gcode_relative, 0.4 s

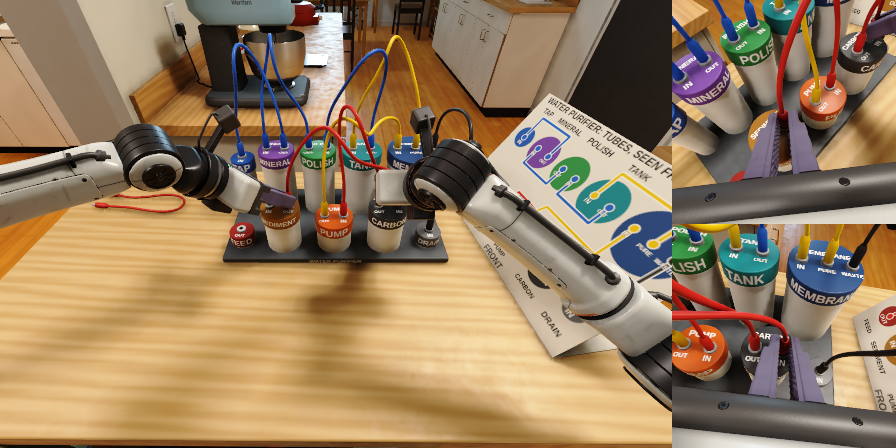R 621 -122 141, 73 0 -69, 0 -100 0, 12. L 619 98 139, 56 -47 -68, -65 -76 -1, 12. Base. Head 0 43. Camera 153 0 509, 73 0 -68, 0 -100 0

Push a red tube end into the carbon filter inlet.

T1 G91 G1 X-0.5 Y0.7 Z0.0 A0.1 B0.1 C0.1 S25.5
T2 G91 G1 X0.1 Y0.3 Z0.1 A0.2 B0.1 C0.0 S24.5
